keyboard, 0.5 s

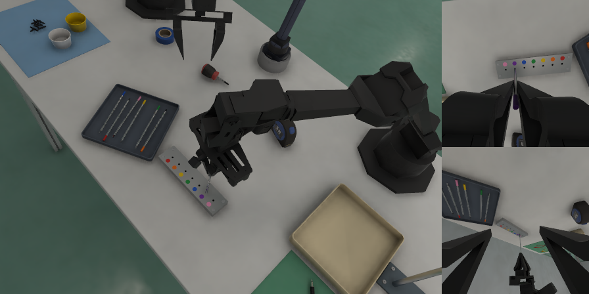R 18 543 603, 5 82 -58, 100 1 10, 66. L 62 586 312, -1 100 1, -56 -1 83, 4. Camera 713, 11 84 53, 99 -14 0

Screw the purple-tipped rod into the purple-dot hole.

L> s1 q3 z15
